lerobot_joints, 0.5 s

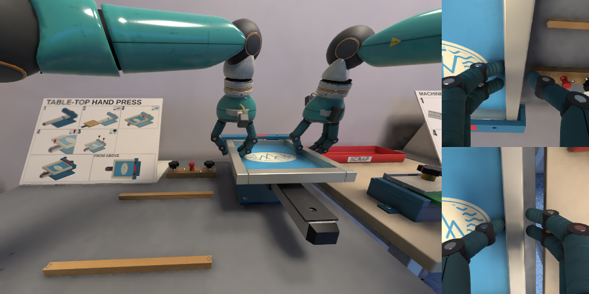R joints 76 63 -58 91 -105 81 -46, 580 -268 944, 28 1 -96, 0 -100 -1, 25, tips 0 -22 146, 12 20 146, -12 20 147. L joints 92 15 -59 64 60 -91 -28, 578 -59 947, 29 0 -96, 1 100 1, 25, tips 0 21 145, 12 -22 146, -12 -21 146. Torso joints 473. Base. Camera 201 -5 1070, 96 -5 -29, -5 -100 0
{"right_j1.pos": 76.4, "right_j2.pos": 62.7, "right_j3.pos": -57.6, "right_j4.pos": 90.8, "right_j5.pos": -105.3, "right_j6.pos": 80.7, "right_j7.pos": -45.6, "right_grip.pos": 20, "right_thumb_x.pos": 0.0, "right_thumb_y.pos": -22.1, "right_thumb_z.pos": 145.6, "right_index_x.pos": 11.5, "right_index_y.pos": 20.0, "right_index_z.pos": 146.5, "right_middle_x.pos": -11.5, "right_middle_y.pos": 20.3, "right_middle_z.pos": 146.6, "left_j1.pos": 91.7, "left_j2.pos": 15.2, "left_j3.pos": -59.0, "left_j4.pos": 64.3, "left_j5.pos": 59.5, "left_j6.pos": -91.0, "left_j7.pos": -27.8, "left_grip.pos": 20, "left_thumb_x.pos": 0.0, "left_thumb_y.pos": 21.0, "left_thumb_z.pos": 145.1, "left_index_x.pos": 11.5, "left_index_y.pos": -21.5, "left_index_z.pos": 146.3, "left_middle_x.pos": -11.5, "left_middle_y.pos": -21.4, "left_middle_z.pos": 146.3, "t1.pos": 472.6, "forward.pos": 0.0, "left.pos": 0.0, "turn_left.pos": 0.0}

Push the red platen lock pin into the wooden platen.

{"right_j1.pos": 76.9, "right_j2.pos": 62.9, "right_j3.pos": -57.4, "right_j4.pos": 90.9, "right_j5.pos": -104.9, "right_j6.pos": 81.3, "right_j7.pos": -45.6, "right_grip.pos": 27, "right_thumb_x.pos": 0.0, "right_thumb_y.pos": -26.7, "right_thumb_z.pos": 145.5, "right_index_x.pos": 11.5, "right_index_y.pos": 25.2, "right_index_z.pos": 146.4, "right_middle_x.pos": -11.5, "right_middle_y.pos": 25.1, "right_middle_z.pos": 146.5, "left_j1.pos": 92.4, "left_j2.pos": 15.4, "left_j3.pos": -58.5, "left_j4.pos": 64.5, "left_j5.pos": 60.0, "left_j6.pos": -91.8, "left_j7.pos": -27.8, "left_grip.pos": 27, "left_thumb_x.pos": 0.0, "left_thumb_y.pos": 25.6, "left_thumb_z.pos": 145.1, "left_index_x.pos": 11.5, "left_index_y.pos": -24.4, "left_index_z.pos": 146.3, "left_middle_x.pos": -11.5, "left_middle_y.pos": -24.3, "left_middle_z.pos": 146.2, "t1.pos": 472.7, "forward.pos": -0.1, "left.pos": 0.0, "turn_left.pos": 0.0}
